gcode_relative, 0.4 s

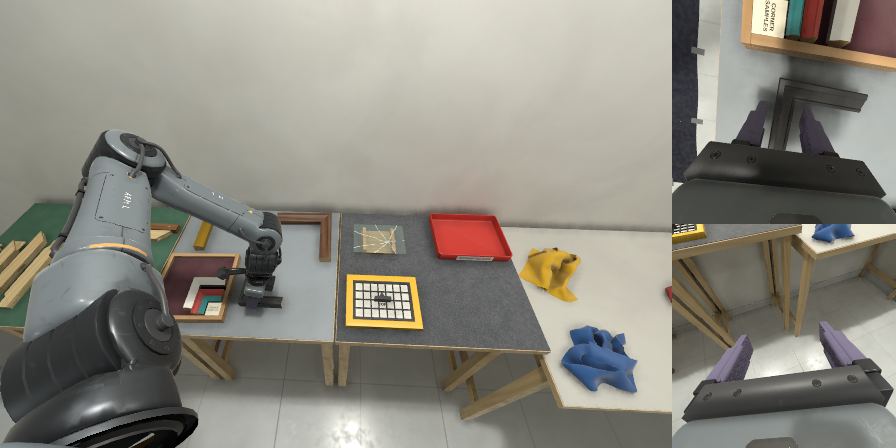R 382 -226 40, 68 52 -52, 67 -73 14, 94. L 162 537 43, -26 15 -95, 50 87 0, 47. Base. Head 63 49. Camera 196 70 823, 30 59 -75, 89 -45 0

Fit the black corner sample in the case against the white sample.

T2 G91 G1 X0.5 Y-0.6 Z-15.2 A-0.2 B-0.3 C0.1 S46.7
